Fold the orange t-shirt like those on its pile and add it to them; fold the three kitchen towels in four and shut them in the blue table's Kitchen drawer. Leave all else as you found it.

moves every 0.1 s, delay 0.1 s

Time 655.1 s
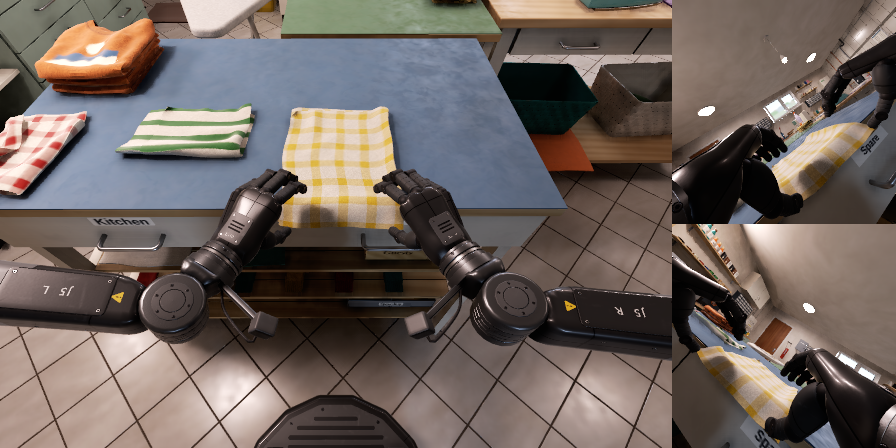C555 R520607329465564568470424557062t515508624i521585625m504585625r487585622l473588609e621582266 L481607329536564568470577443062t515492624i521415625m504415625r488415622l473412610e381571279 E500549

R500514504e498504501 L500514504
R500506506e498500503 L500506505
R500502509e499498504 L500502508
R500501511e499500504 L500501511
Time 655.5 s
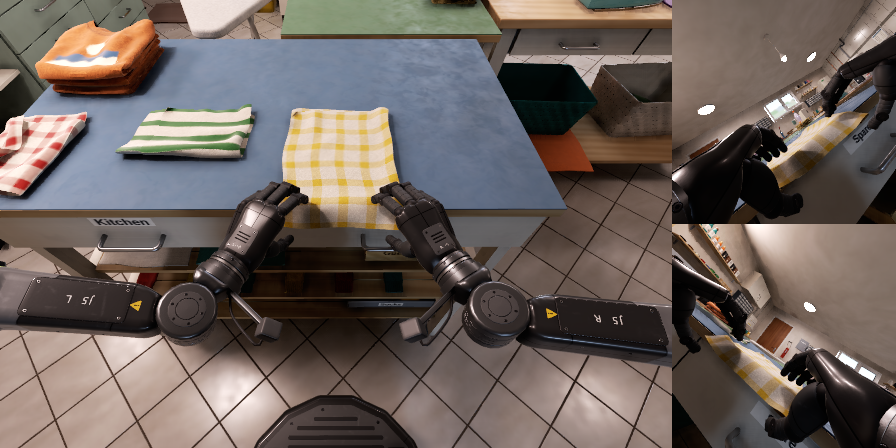C555 R520612331464564568470424557062t515508624i521585625m504585625r487585622l473588609e620584267 L481612331536564568470577443062t515492624i521415625m504415625r488415622l473412610e382573279 E500549

R500500513e498499506 L500500514
R501499514 L500499514
R500499509 L500499509
R500499504 L500499504
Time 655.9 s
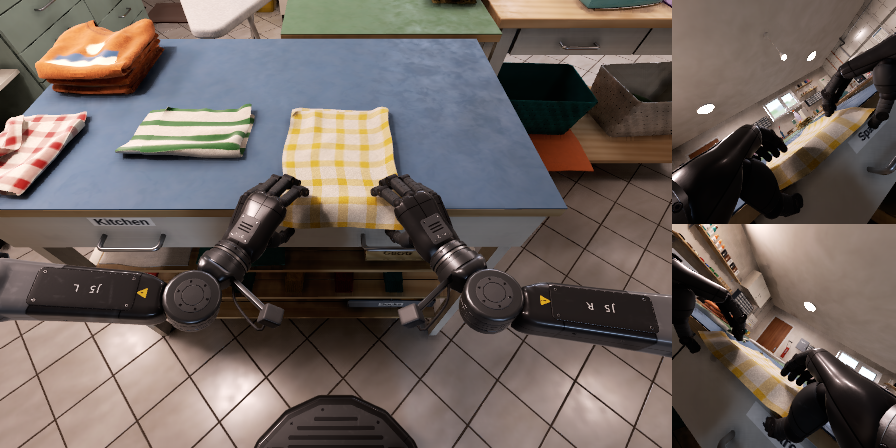C555 R520613336465565568470424557062t515508624i521585625m504585625r487585622l473588609e619583268 L481613336536564567470577443062t515492624i521415625m504415625r488415622l473412610e383572281 E500549

hold
hold
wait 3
L500500499
hold
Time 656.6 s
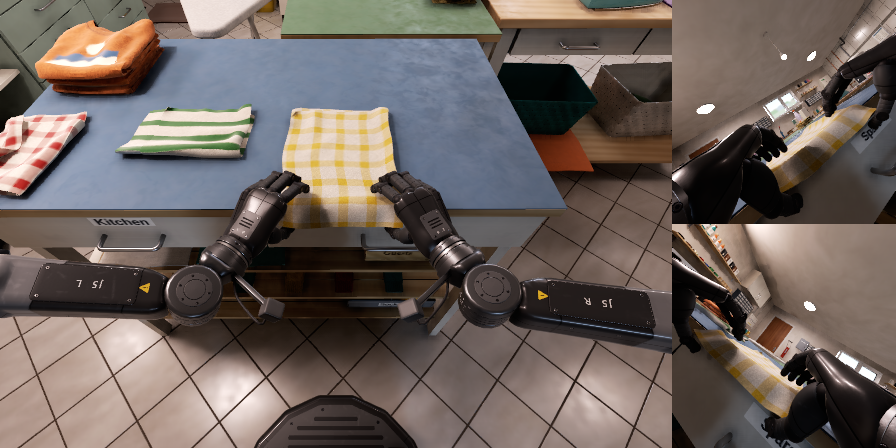C555 R520613337465565568470424557062t515508624i521585625m504585625r487585622l473588609e619583268 L481613337536564567470577443062t515492624i521415625m504415625r488415622l473412610e383572281 E500549

L500500499
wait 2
R500498498t500502500i500499500r500495500l500495500 L500498498t500497500i500501500r500502500l500502500
R501497497t501507500i500497500m500498500l500494500 L499497498t501493500i500504500m500502500r500505500l500505500
R501496497t500505500i500495500m500495500l500497500 L499496497t500495500i500505500m500505500l500503500
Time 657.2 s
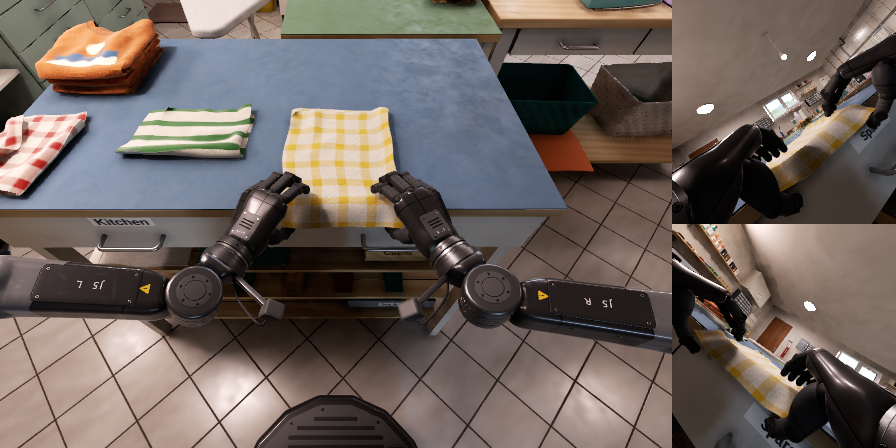C555 R520612337465565568470424557059t515510624i521584625m504585625r487582622l473583610e619583268 L481613337536564567470577443058t515489624i521417625m504415625r488417622l473415610e383572281 E500549

R501496497t500505500i500495500r500496500l500497500 L499496497t500495500i500505500r500505500l500503500
Rt500503500i500495500m500495500 L499496497t500497500i500504500m500505500r500504500l500503500
R501497498t500504500i500495500m500495500r500495500l500497500 L498497498t500496500i500505500m500505500r500505500
R501497497t500504500i500495500m500495500l500497500 L499497498t500496500i500505500m500505500r500504500l500503500
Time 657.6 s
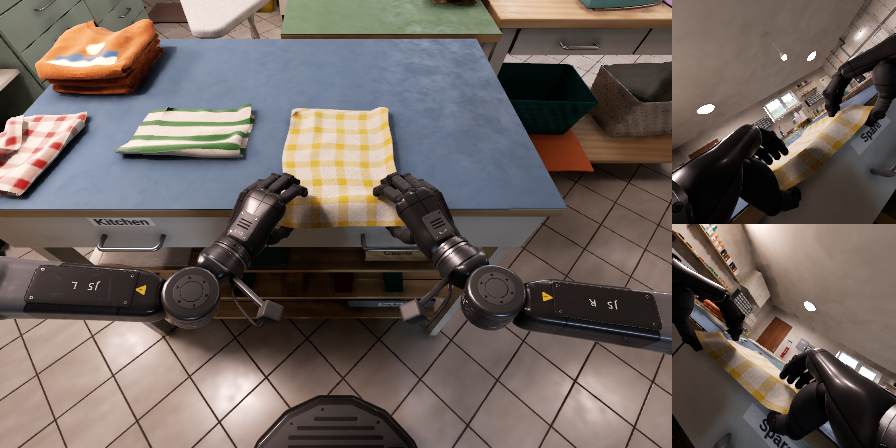C555 R521611336465565568470424557047t515516624i521578625m504579625r487578622l473580610e620583268 L481611336536564567470577443047t515484624i521423625m504421625r488423622l473419610e382572280 E500549

R501496497t500504500i500495500m500495500r500495500l500497500 L499497498t500496500i500505500m500505500r500505500l500503500
R501497497t500504500i500496500m500495500l500497500 L499497497t500496500i500504500m500505500
R501497498t500504500i500495500m500495500r500495500l500497500 L499497497t500496500i500505500m500505500r500505500l500503500
R501497498t500504500m500496500l500497500 L499497497m500504500l500503500
